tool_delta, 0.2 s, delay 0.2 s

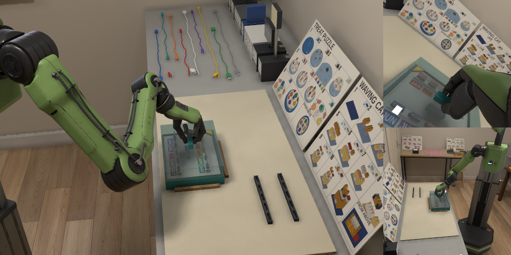R -49 873 1252, 4 100 -5, 100 -4 9, 10, tips 13 34 123, 23 59 125, 5 59 124, -10 38 59. Base. Camera 1789, -3 55 83, 100 5 0

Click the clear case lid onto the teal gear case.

R499500497501500500490t503524490i499489496m500489495r500500500 B500500501
